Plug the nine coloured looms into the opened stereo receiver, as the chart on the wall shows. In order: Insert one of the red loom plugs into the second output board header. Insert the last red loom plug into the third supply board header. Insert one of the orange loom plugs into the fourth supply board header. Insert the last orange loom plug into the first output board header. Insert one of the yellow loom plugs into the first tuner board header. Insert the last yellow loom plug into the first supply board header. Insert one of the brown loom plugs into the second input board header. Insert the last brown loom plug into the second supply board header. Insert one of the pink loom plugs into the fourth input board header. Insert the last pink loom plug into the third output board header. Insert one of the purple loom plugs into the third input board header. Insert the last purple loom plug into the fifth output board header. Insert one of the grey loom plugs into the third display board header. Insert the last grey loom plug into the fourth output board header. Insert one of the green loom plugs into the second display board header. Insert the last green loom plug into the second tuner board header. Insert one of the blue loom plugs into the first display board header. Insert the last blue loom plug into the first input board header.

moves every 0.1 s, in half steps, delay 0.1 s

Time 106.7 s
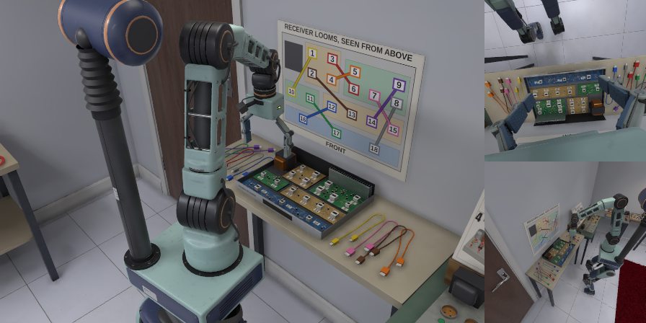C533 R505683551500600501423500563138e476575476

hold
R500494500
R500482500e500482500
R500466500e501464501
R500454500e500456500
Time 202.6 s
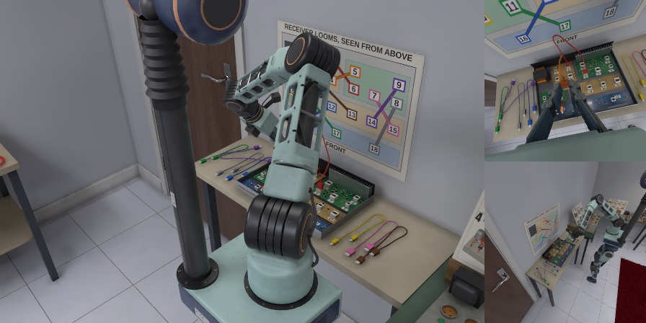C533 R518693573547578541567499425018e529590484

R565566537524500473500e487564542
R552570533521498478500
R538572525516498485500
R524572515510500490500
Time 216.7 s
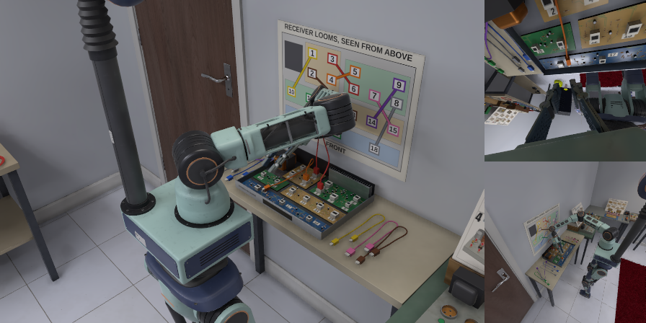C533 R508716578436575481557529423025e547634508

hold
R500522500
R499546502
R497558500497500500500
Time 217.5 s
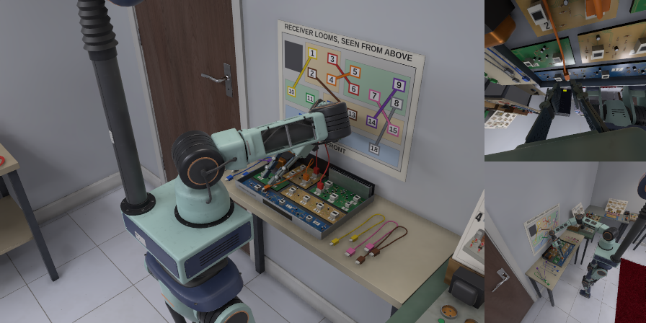C533 R508730578436574479558528423025e546642512

hold
hold
hold
hold
R499502502494502495500
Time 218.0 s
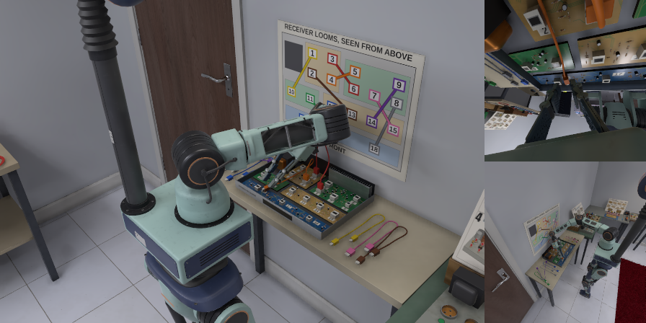C533 R507732578437575479558528423025e546643512

R499506502485502489500
R496508502484500488500
R496508502487500488500
R499512502491500491500
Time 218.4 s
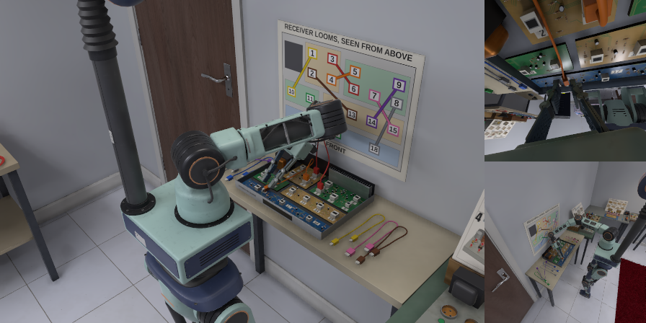C533 R507733579441576474558518421025e544642517

R499514502495500496500
R498510499
hold
R500500500
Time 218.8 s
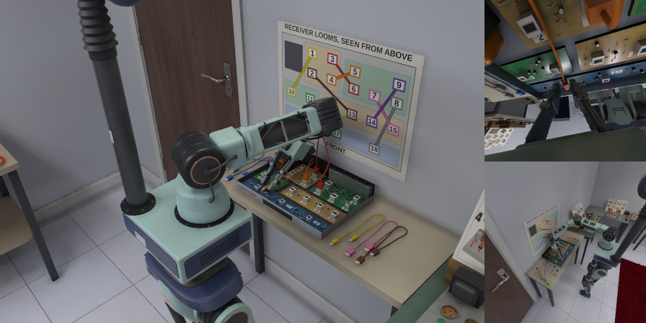C533 R507735579444577470559512420025e542642520

hold
R500500500498500499475
hold
hold
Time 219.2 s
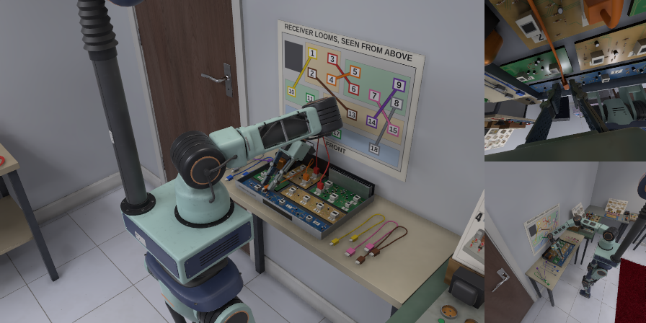C533 R507735579444577470559511420019e542642520

hold
hold
hold
hold
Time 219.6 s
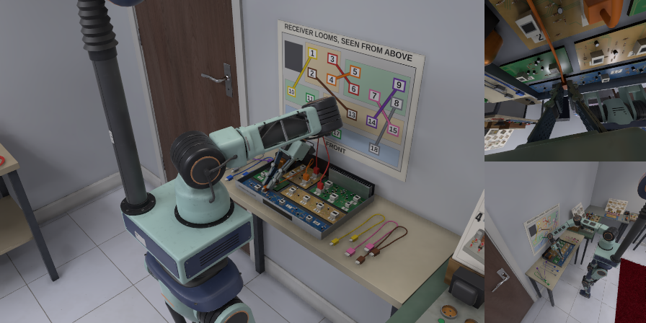C533 R507735579444577470559511420011e542642520

hold
R500472500
R500442500e507470487
R502426501
R503426500500502497500
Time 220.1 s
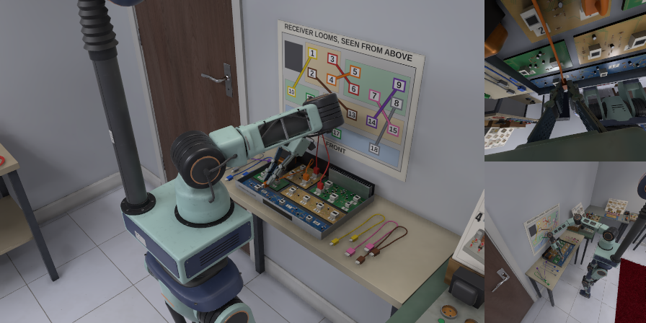C533 R507729579444578470559512420011e543638519

R510432503498508489500
R518446503495514479500
R524468505494518474500
R524488505496520472500
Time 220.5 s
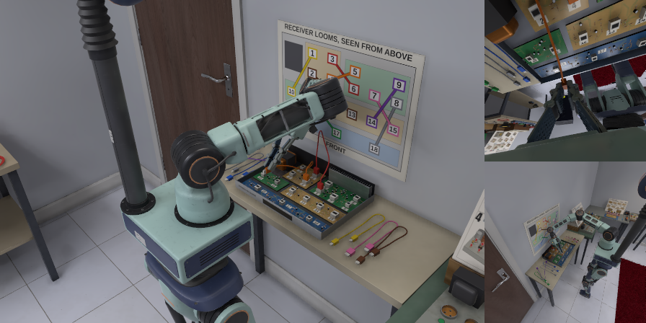C533 R509715579450582473555506416011e543626516

R525496506496520472500
R525496506494522471500
R525494506495522469500
R525496503495520469500
